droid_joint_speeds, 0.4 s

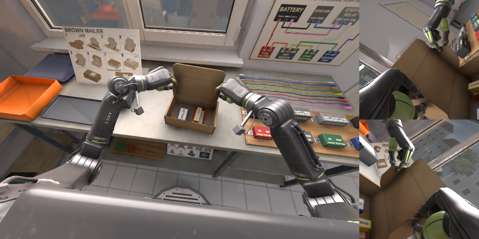R joints 18 35 -21 123 40 -46 -15, 509 -118 183, 61 19 -77, 48 69 55, 0, tips 15 37 123, 17 55 124, 7 44 63, -10 41 57, -22 41 52. L joints 24 21 -14 106 -113 57 128, 539 81 182, 54 -38 -75, -24 79 -57, 0, tips 14 -38 124, 17 -55 124, 7 -44 65, -10 -41 58, -21 -41 52. Torso joints 395. Base. Head 6 56. Camera 93 7 592, 56 6 -83, 10 -100 0

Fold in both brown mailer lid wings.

[0.14, 0.27, -0.17, -0.12, 0.53, 0.27, -0.48, 1.00, 0.001, 0.004, -0.002, 0.000, -0.002, -0.001, 0.000, 0.000, 0.000, 0.000, 0.000, 0.000, 0.000, 0.000, 0.000, 0.11, 0.08, -0.04, -0.16, 0.38, 0.12, -0.50, 1.00, 0.000, 0.000, 0.000, 0.000, 0.000, 0.000, 0.000, -0.003, -0.002, -0.002, -0.004, -0.003, 0.000, 0.000, 0.000, 0.000, 0.000, 0.000, 0.000, 0.00, 0.00]
